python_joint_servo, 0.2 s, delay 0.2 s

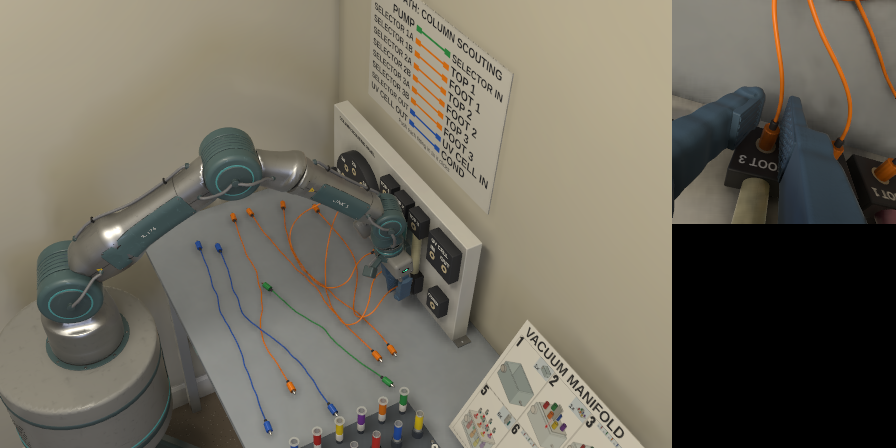R joints 22 51 79 4 41 -18, 679 -250 58, 16 -2 -99, 12 99 0, 19. Torso joints 161. Base. Camera -201 -1169 1451, 44 58 -69, 79 -61 0
arm.servo_j([0.385, 0.885, 1.378, 0.069, 0.719, -0.311])
arm.gripper.move(0.019)
torso.move(0.161)
base.move(0.000, 0.000, 0.000)

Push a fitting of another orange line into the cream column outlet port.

arm.servo_j([0.388, 0.831, 1.451, 0.070, 0.693, -0.316])
